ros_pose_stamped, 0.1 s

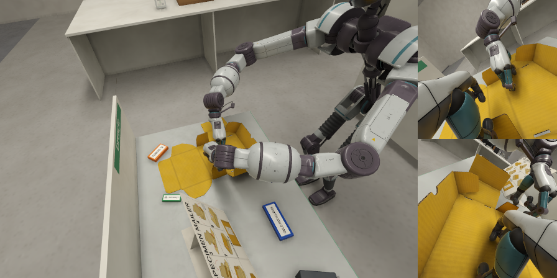R 784 -61 3, 1 1 -100, 32 95 1, 36, tips 28 18 133, 24 93 135, 8 55 93. L 874 73 70, 3 -16 -99, -16 97 -17, 25, tips 25 -28 130, 25 -92 135, 9 -54 93. Base. Camera 1061 721 904, -19 -68 -71, -94 34 -8
right_pose: {position: {x: 0.7837, y: -0.0609, z: 0.0026}, orientation: {x: 0.160, y: 0.987, z: 0.006, w: 0.004}}
right_gripper: {position: 0.0360}
right_thumb: {thumb_x: 0.0275, thumb_y: 0.0176, thumb_z: 0.1331}
right_index: {index_x: 0.0244, index_y: 0.0931, index_z: 0.1351}
right_middle: {middle_x: 0.0081, middle_y: 0.0547, middle_z: 0.0931}
left_pose: {position: {x: 0.8744, y: 0.0727, z: 0.0704}, orientation: {x: -0.082, y: 0.993, z: -0.083, w: 0.008}}
left_gripper: {position: 0.0249}
left_thumb: {thumb_x: 0.0249, thumb_y: -0.0280, thumb_z: 0.1305}
left_index: {index_x: 0.0245, index_y: -0.0925, index_z: 0.1353}
left_middle: {middle_x: 0.0085, middle_y: -0.0542, middle_z: 0.0927}
base: {forward: 0.0000, left: 0.0000, turn_left: 0.000}

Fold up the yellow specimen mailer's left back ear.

right_pose: {position: {x: 0.7826, y: -0.0633, z: -0.0194}, orientation: {x: 0.160, y: 0.987, z: -0.001, w: 0.000}}
right_gripper: {position: 0.0463}
right_thumb: {thumb_x: 0.0295, thumb_y: 0.0126, thumb_z: 0.1327}
right_index: {index_x: 0.0218, index_y: 0.1048, index_z: 0.1391}
right_middle: {middle_x: 0.0080, middle_y: 0.0548, middle_z: 0.0931}
left_pose: {position: {x: 0.8769, y: 0.0455, z: 0.0484}, orientation: {x: -0.082, y: 0.993, z: -0.086, w: 0.007}}
left_gripper: {position: 0.0304}
left_thumb: {thumb_x: 0.0248, thumb_y: -0.0224, thumb_z: 0.1341}
left_index: {index_x: 0.0246, index_y: -0.0923, index_z: 0.1349}
left_middle: {middle_x: 0.0086, middle_y: -0.0544, middle_z: 0.0922}
base: {forward: 0.0000, left: 0.0001, turn_left: 0.000}
